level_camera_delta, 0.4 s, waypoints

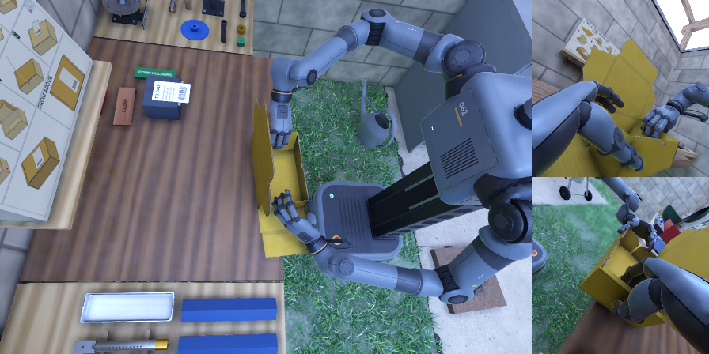R 170 825 493, -9 99 -5, 11 -4 -99, 19, tips 16 40 122, 26 75 124, 6 76 124, -15 75 120. L 222 804 274, -14 13 98, 87 50 6, 84, tips 18 10 123, 27 -89 125, 6 -91 124, -17 -97 120. Base. Camera 1636, 15 91 38, 99 -16 0

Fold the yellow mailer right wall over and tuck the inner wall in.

R499501496500500500481t503523491i500489498m500495499r500496500 L499510500501500495497t499497501i500500500m500500500r501511501
